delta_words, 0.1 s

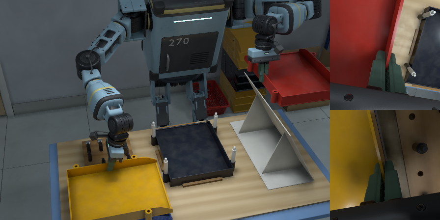R -210 1163 1173, -25 97 -6, -24 0 97, 3. L 377 903 1388, 6 97 -25, -97 0 -23, 3. Base. Camera 1240, 0 60 80, 100 0 0

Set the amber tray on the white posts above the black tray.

R up 5 tipaway 0 close 3 L up 1 tipright 1 close 2 B500500500
